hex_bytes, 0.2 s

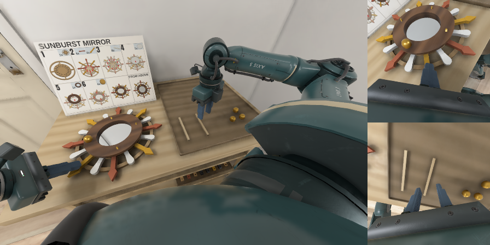R 80 312 356, -1 100 1, 70 0 71, 38. L -328 354 164, 33 70 64, 67 30 -68, 0. Base. Head -37 46. Camera 1190, 0 72 70, 100 0 0

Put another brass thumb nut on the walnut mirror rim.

662A6282F7FF7FD5A8A7C800800800800800800FEE800800800800800
